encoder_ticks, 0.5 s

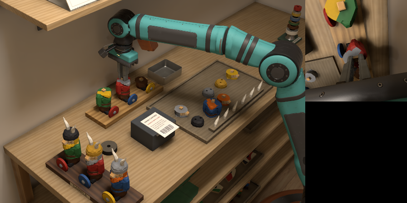R joints -24 22 72 0 86 108, 805 334 120, 1 0 -100, 99 11 0, 12. Base. Camera -241 1190 1043, 57 -55 -61, -68 -73 3
1772,2294,2865,2044,3028,3276,12,0,0,2048

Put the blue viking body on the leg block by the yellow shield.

1773,2291,2852,2045,3046,3263,27,0,0,2048
